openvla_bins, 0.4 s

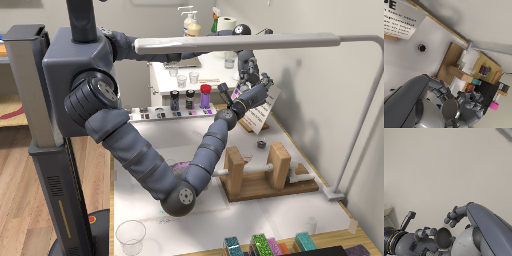R 222 -172 1147, 11 -58 81, 94 -21 -28, 55, tips 15 12 124, 24 82 126, 6 82 126, -10 41 64, -22 40 57. L 222 -181 1162, -11 58 -81, -32 -79 -52, 34, tips 15 -21 124, 24 -70 125, 6 -69 125, -10 -42 56, -22 -41 51. Base. Camera 811, 3 -83 -56

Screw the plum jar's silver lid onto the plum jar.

127 139 108 128 128 128 147 128 128 128 128 128 128 128 128 128 128 128 129 129 128 129 130 135 133 139 128 125 50 128 128 128 128 128 128 129 128 129 128 127 128 128 128 128 128 128 128
